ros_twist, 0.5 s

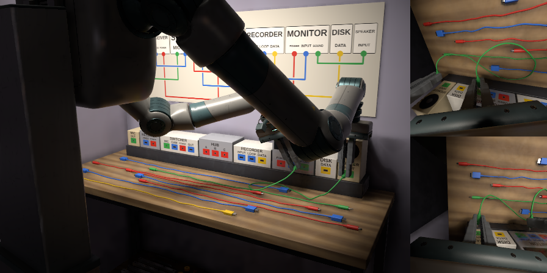R 689 -344 101, 3 1 -100, -4 100 1, 11. L 666 -185 100, 34 -28 -90, -19 91 -36, 11. Base. Camera -462 -749 515, 74 62 -24, 64 -77 -3

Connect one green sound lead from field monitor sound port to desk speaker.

right_twist: {linear: {x: 0.017, y: 0.003, z: -0.017}, angular: {x: -0.01, y: 0.00, z: 0.07}}
right_gripper: {position: 0.000}
left_twist: {linear: {x: 0.017, y: -0.002, z: -0.019}, angular: {x: 0.01, y: 0.00, z: -0.08}}
left_gripper: {position: 0.000}
cmd_vel: {linear: {x: 0.000, y: 0.000}, angular: {z: 0.000}}
